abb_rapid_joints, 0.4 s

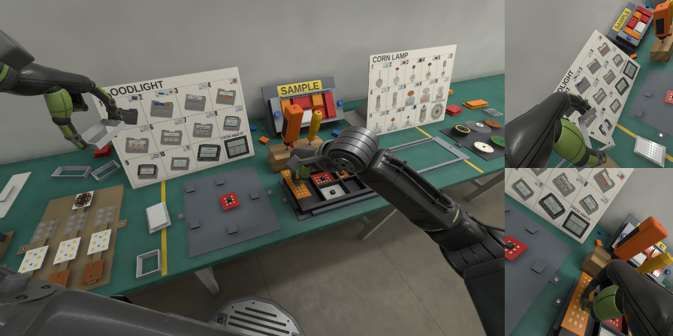R joints 58 28 -56 116 47 -88 40, 457 -32 80, -3 3 -100, 87 50 -1, 0, tips 15 36 124, 16 59 125, 6 44 65, -10 41 57, -21 40 52. L joints 25 81 22 125 89 -103 32, 341 383 273, -1 0 -100, -100 0 1, 74, tips 15 -3 125, 23 -93 126, 7 -92 125, -10 -43 56, -22 -42 51. Torso joints 343. Base. Head 12 48. Camera 98 18 506, 65 14 -74, 21 -98 0
T_ROB_R: MoveAbsJ [57.6,28.2,-55.9,115.9,46.7,-87.7,40.3], vmax, fine, tool0;
T_ROB_R: g_MoveTo 0.0;
T_ROB_R: Set_thumb [15.2,36.4,124.3];
T_ROB_R: Set_index [15.7,58.5,125.3];
T_ROB_R: Set_middle [6.4,43.8,64.6];
T_ROB_R: Set_ring [-9.6,40.9,57.5];
T_ROB_R: Set_little [-21.3,40.0,52.2];
T_ROB_L: MoveAbsJ [25.0,81.1,21.6,125.2,88.7,-103.0,32.4], vmax, fine, tool0;
T_ROB_L: g_MoveTo 74.4;
T_ROB_L: Set_thumb [15.4,-2.9,124.7];
T_ROB_L: Set_index [23.1,-92.6,125.9];
T_ROB_L: Set_middle [6.9,-91.9,125.4];
T_ROB_L: Set_ring [-10.0,-42.9,55.9];
T_ROB_L: Set_little [-21.7,-41.6,51.3];
Set_torso [343.1];
Set_base [0.0,0.0,0.0];
Set_head [12.1,48.1];

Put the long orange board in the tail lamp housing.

T_ROB_R: MoveAbsJ [54.0,35.5,-52.9,114.7,50.4,-82.0,33.9], vmax, fine, tool0;
T_ROB_R: g_MoveTo 0.5;
T_ROB_R: Set_thumb [16.3,47.1,121.1];
T_ROB_R: Set_index [17.7,48.9,121.8];
T_ROB_R: Set_middle [6.5,44.9,63.1];
T_ROB_R: Set_ring [-9.9,42.8,55.8];
T_ROB_R: Set_little [-21.2,40.8,51.3];
T_ROB_L: MoveAbsJ [24.9,80.8,21.8,125.1,88.5,-103.1,32.2], vmax, fine, tool0;
T_ROB_L: g_MoveTo 59.3;
T_ROB_L: Set_thumb [14.7,-12.9,125.6];
T_ROB_L: Set_index [22.6,-90.5,126.1];
T_ROB_L: Set_middle [7.1,-84.7,124.9];
T_ROB_L: Set_ring [-10.3,-42.4,56.0];
T_ROB_L: Set_little [-21.0,-40.7,52.1];
Set_base [-0.1,0.2,0.0];
